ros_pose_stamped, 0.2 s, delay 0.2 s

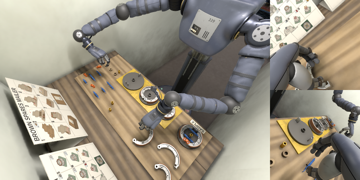R 523 -370 145, 1 24 -97, -44 87 21, 31, tips 15 24 124, 24 70 125, 7 70 126, -10 41 66, -21 39 59. L 580 115 101, 1 -2 -100, -100 9 -1, 32, tips 14 -23 124, 23 -70 125, 6 -70 125, -10 -40 66, -21 -40 59. Base. Camera 806 240 800, -39 -40 -83, -75 66 3
right_pose: {position: {x: 0.5231, y: -0.3697, z: 0.1446}, orientation: {x: -0.225, y: 0.967, z: 0.116, w: 0.033}}
right_gripper: {position: 0.0310}
right_thumb: {thumb_x: 0.0148, thumb_y: 0.0238, thumb_z: 0.1245}
right_index: {index_x: 0.0235, index_y: 0.0699, index_z: 0.1254}
right_middle: {middle_x: 0.0066, middle_y: 0.0697, middle_z: 0.1255}
right_ring: {ring_x: -0.0098, ring_y: 0.0406, ring_z: 0.0661}
right_little: {little_x: -0.0214, little_y: 0.0390, little_z: 0.0593}
left_pose: {position: {x: 0.5804, y: 0.1148, z: 0.1010}, orientation: {x: 0.675, y: -0.738, z: 0.011, w: 0.004}}
left_gripper: {position: 0.0316}
left_thumb: {thumb_x: 0.0145, thumb_y: -0.0234, thumb_z: 0.1244}
left_index: {index_x: 0.0234, index_y: -0.0699, index_z: 0.1253}
left_middle: {middle_x: 0.0062, middle_y: -0.0701, middle_z: 0.1254}
left_ring: {ring_x: -0.0097, ring_y: -0.0403, ring_z: 0.0663}
left_little: {little_x: -0.0215, little_y: -0.0396, little_z: 0.0591}
base: {forward: 0.0000, left: 0.0000, turn_left: 0.000}

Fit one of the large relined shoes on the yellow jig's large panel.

right_pose: {position: {x: 0.5232, y: -0.3699, z: 0.1444}, orientation: {x: -0.225, y: 0.967, z: 0.116, w: 0.033}}
right_thumb: {thumb_x: 0.0148, thumb_y: 0.0230, thumb_z: 0.1245}
right_index: {index_x: 0.0235, index_y: 0.0691, index_z: 0.1253}
right_middle: {middle_x: 0.0066, middle_y: 0.0705, middle_z: 0.1255}
right_ring: {ring_x: -0.0098, ring_y: 0.0406, ring_z: 0.0663}
right_little: {little_x: -0.0207, little_y: 0.0391, little_z: 0.0588}
left_pose: {position: {x: 0.6088, y: 0.1314, z: 0.1004}, orientation: {x: 0.810, y: -0.586, z: 0.009, w: 0.001}}
left_gripper: {position: 0.0321}
left_thumb: {thumb_x: 0.0146, thumb_y: -0.0234, thumb_z: 0.1244}
left_index: {index_x: 0.0234, index_y: -0.0703, index_z: 0.1253}
left_middle: {middle_x: 0.0068, middle_y: -0.0699, middle_z: 0.1254}
left_ring: {ring_x: -0.0097, ring_y: -0.0404, ring_z: 0.0664}
left_little: {little_x: -0.0212, little_y: -0.0395, little_z: 0.0585}
